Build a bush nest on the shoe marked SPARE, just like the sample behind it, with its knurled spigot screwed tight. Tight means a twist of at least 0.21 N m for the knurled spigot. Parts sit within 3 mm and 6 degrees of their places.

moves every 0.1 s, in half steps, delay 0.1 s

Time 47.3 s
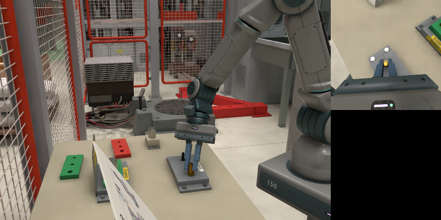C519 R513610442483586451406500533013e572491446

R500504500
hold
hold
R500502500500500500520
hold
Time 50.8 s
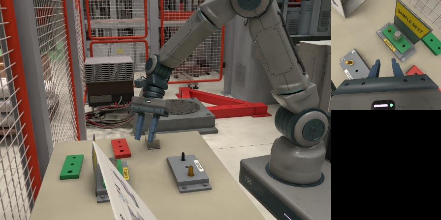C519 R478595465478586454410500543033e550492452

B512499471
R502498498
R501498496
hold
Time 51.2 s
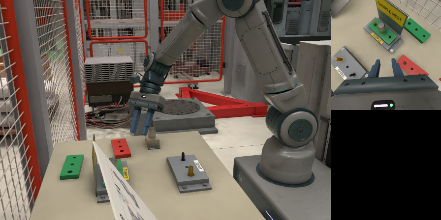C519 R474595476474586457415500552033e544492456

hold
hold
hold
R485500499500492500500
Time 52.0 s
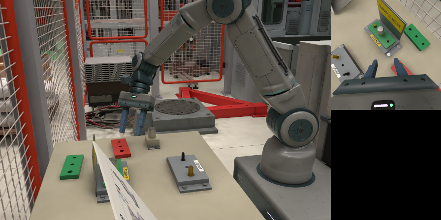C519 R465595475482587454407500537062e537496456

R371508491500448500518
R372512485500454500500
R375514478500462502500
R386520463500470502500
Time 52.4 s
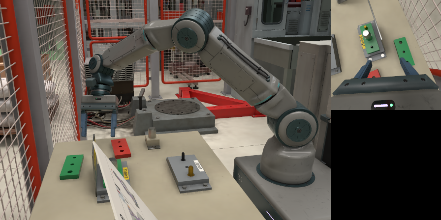C519 R440596473499587451400501503082e515514460

R402526454500476502500
R439536454500484502500
R472544467500492502500
R494538483
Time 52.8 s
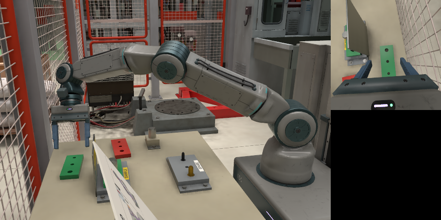C519 R423603465507587452401501488082e501535463

R498530492
R500518498
hold
R500500500
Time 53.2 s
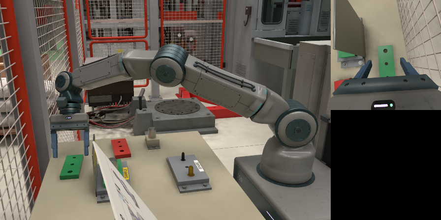C519 R423608463506587452401500487082e500538462

hold
hold
hold
R500510502500500500497
R500522502500500500490
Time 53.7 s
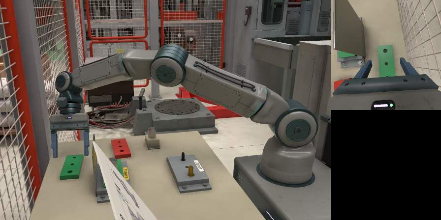C519 R423608463506587452401500487082e500537462

R500534502
R498538502
R500534502
R500522502
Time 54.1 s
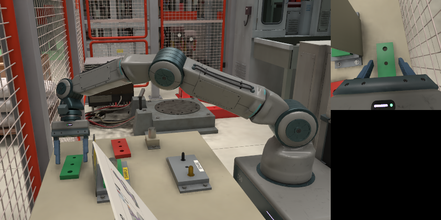C519 R423615464506587452401500487072e499540462

R500510500
hold
hold
R500500500500500500460
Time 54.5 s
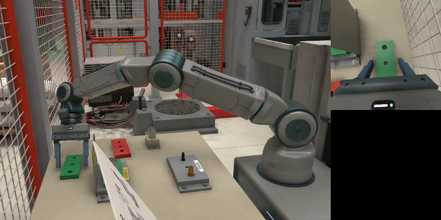C519 R423617464506587452401500487072e498541462

R500500500500500500460
R500500500500500500460
R500500500500500500490
R500500500500500500490
R500500500500500500490
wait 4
R500486500
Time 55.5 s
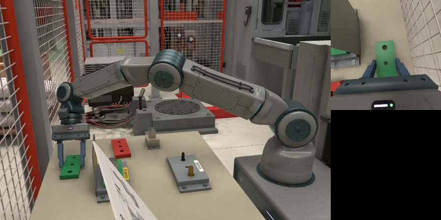C519 R423617464506587452401500487054e498541462

R499474504
R496462528500504500500
R494458559500508500500
R502454594500510500500e504508546
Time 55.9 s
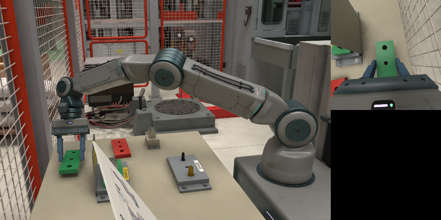C519 R422612467506587452401500489054e499540463

R518452611498510500500
R551454602498508500500
R583454582500506500500
R613458547
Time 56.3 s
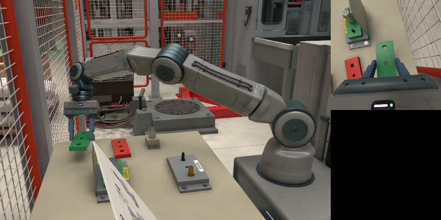C519 R428603487502587451400500495054e501539473

R627466518
R633474490
R635478473
R635482461500496498500
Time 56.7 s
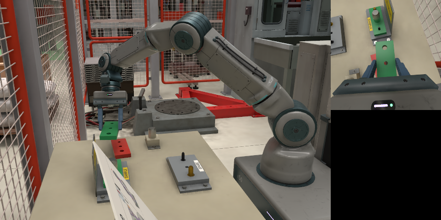C519 R453597490501587451400499496054e515516469

R632486455500494498500
R628488448500492500500
R627490444500492500500
R628494438500490498500
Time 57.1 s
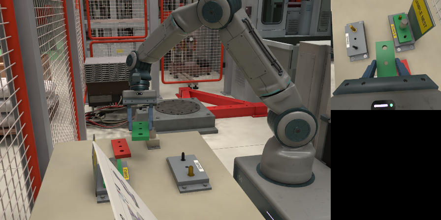C519 R479595481503587451400499493054e533499462

R623500435500490498500
R613506435500488498500
R600512442500488498500
R569524459500488498500
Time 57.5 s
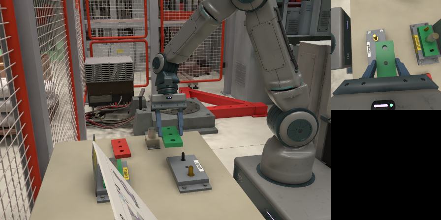C519 R503595469506587451401499486054e552489458

R538532477
R514532491500496500500
R503524497
R502514500
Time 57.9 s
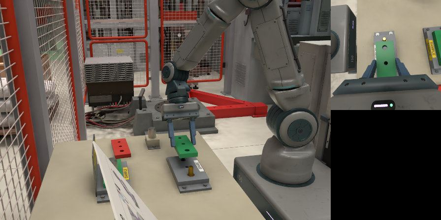C519 R510601464509587452402500481054e556487457

R500506502
hold
R500500500
hold
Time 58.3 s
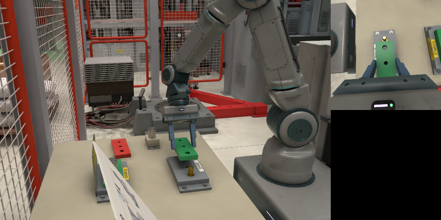C519 R510603464509587452402500481054e554488457

hold
hold
R502498489
R503498477
R506500462500498500500
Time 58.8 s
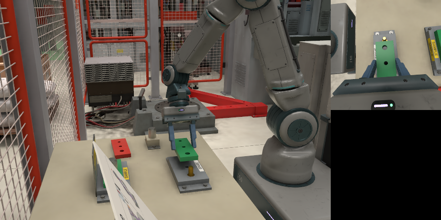C519 R510603463509587452402500481054e554488457

R507500456
R506500462
R503500475
R502502489
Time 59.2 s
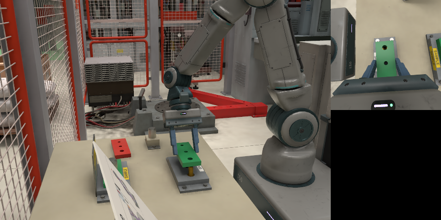C519 R511603455509587452402500481054e558487455

R501504496
R502512500
R500520500
R500516500
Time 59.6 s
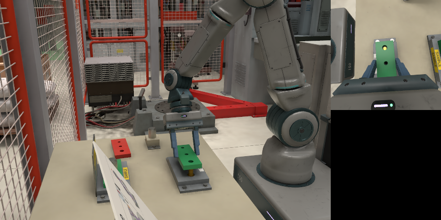C519 R512605454509587452402500481054e557487455

hold
hold
hold
hold
R500510502
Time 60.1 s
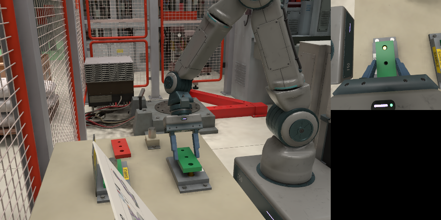C519 R512607454509587452402500481054e555487455

R500522502
R498526500
R498520500
R498512500
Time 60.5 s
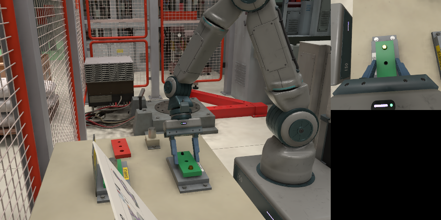C519 R512611454510587452402500481054e551489455

R498508500500498500521
R498506500
hold
hold
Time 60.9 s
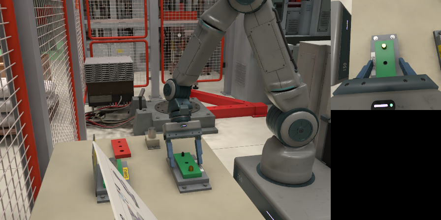C519 R511612454510587452402500480075e549490455

hold
hold
R500484500
R500468502
R500460502502498502500
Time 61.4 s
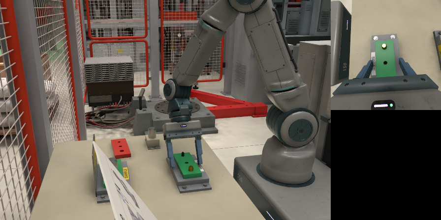C519 R512611454510587452402500480075e550489455

R499464504502494502500
R494466518506480501500
R488466537511464502494
R478464560516450507500
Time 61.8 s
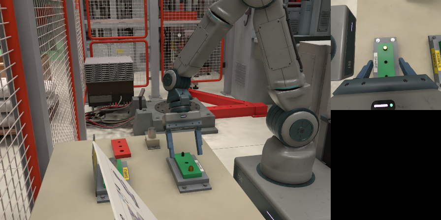C519 R511604456512588454403500475075e556487455

R473462573516440509495
R468462581517436511500
R464466581517436513495
R462472582516436517500
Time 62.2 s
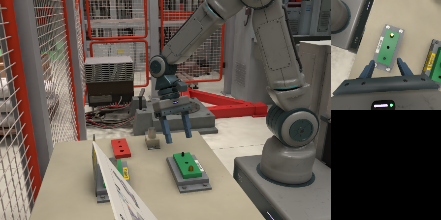C519 R506596469521593471420500440065e555487455

R460474582514436517495
R457478583512436518500
R455482583510436518500
R451490586507434521500e480508511
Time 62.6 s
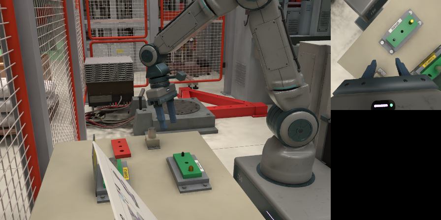C519 R498591486519598490454499411055e554488456

R449498585505436522500
R451512578503438522500
R457526565502444520497
R470538543501458516500
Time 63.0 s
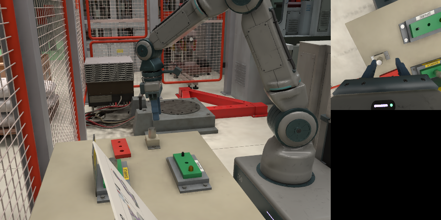C519 R488590503508600499497499400055e549490460

R484542520500474510500
R495536505
R500528500
R500516500
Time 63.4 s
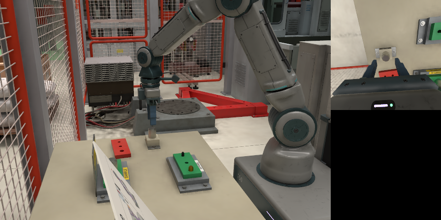C519 R484598508500600500519500402052e544493464

R502506498500500500500
R500500500
R500500500
hold
hold
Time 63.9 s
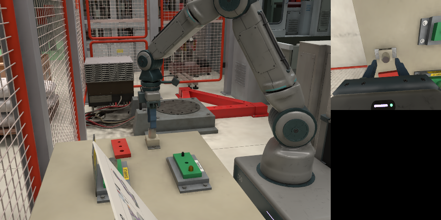C519 R484600508500600500519500402052e543493464

R500510500500500500497
R500522500500500500494
R500534500
R500538500
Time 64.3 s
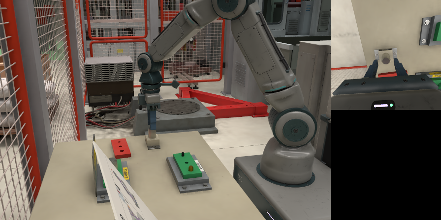C519 R484603508500600500519500402046e542494464

R500532500
R500522498
R500510498
R500504500500500500497
